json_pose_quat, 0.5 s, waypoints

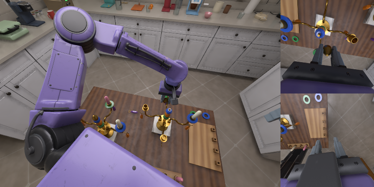R 520 -361 406, 0 0 -100, 39 -92 0, 41. L 447 61 324, 1 1 -100, -26 96 0, 27. Base. Head 29 54. Camera 114 34 811, 51 28 -81, 48 -88 0
{"right": {"position": [0.520, -0.361, 0.406], "rotation": [0.000, -0.980, -0.200, -0.001], "gripper": 0.041}, "left": {"position": [0.447, 0.061, 0.324], "rotation": [0.004, -0.133, 0.991, 0.002], "gripper": 0.027}, "base": [0.000, 0.000, 0.000], "head": [0.498, 0.948]}

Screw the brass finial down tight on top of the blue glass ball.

{"right": {"position": [0.520, -0.360, 0.407]}, "left": {"position": [0.425, 0.022, 0.327], "rotation": [0.001, -0.243, 0.970, 0.002], "gripper": 0.000}, "head": [0.497, 0.948]}
